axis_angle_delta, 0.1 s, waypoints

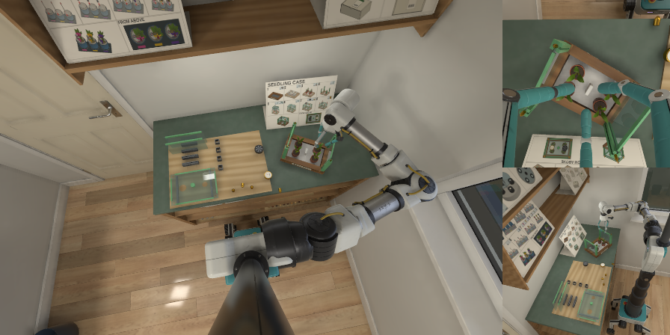R 441 -450 264, -4 0 -100, 50 87 -2, 37, tips 0 -25 199, 22 12 199, -22 12 200. Base. Camera 30 -38 1161, 36 -5 -93, -17 -99 -1

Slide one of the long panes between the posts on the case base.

position: 0.0 0.1 0.1; rotation: -0.39 0.91 -0.15 0.3; thumb: 0.0 0.1 0.0; index: 0.0 0.0 0.0; middle: 0.0 0.0 0.0
base: 0.0 8.5 -0.1
